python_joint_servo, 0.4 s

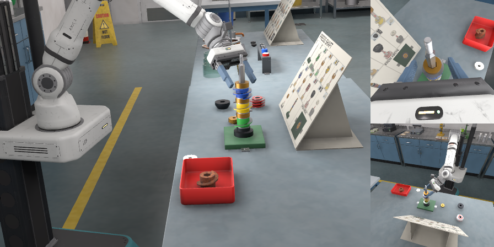R joints -13 27 101 -68 44 -75, 698 1 967, 55 -53 -65, -69 -72 1, 71. Torso joints 396. Camera 1006 -1502 1383, -29 90 -33, 96 29 -7
arm.servo_j([-0.228, 0.464, 1.762, -1.185, 0.764, -1.306])
arm.gripper.move(0.071)
torso.move(0.396)

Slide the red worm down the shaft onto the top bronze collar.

arm.servo_j([-0.252, 0.438, 1.786, -1.177, 0.782, -1.297])
arm.gripper.move(0.074)
